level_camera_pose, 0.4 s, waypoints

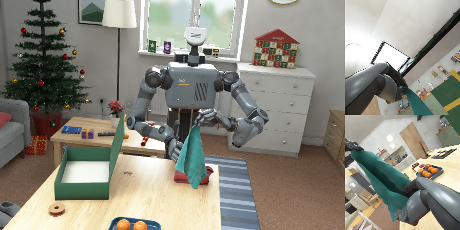R 135 726 1473, 85 26 -46, -48 0 -88, 28, tips 17 25 123, 26 69 125, 6 69 124, -15 70 121. L 150 536 1418, -89 40 -23, 39 92 10, 0, tips 14 -46 120, 24 -52 124, 6 -56 124, -13 -49 121. Base. Camera 917, 2 34 94, 100 -7 0
R534681618585526454452500412028t500500500i500500500m500500500r500500500 L538634604411540477539592510000t500500500i500500500m500500500r500500500 B500500500

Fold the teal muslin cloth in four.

R534681618585526454452500412026t500501500i500498500r500495500 Lt506479489i499515493m500509495
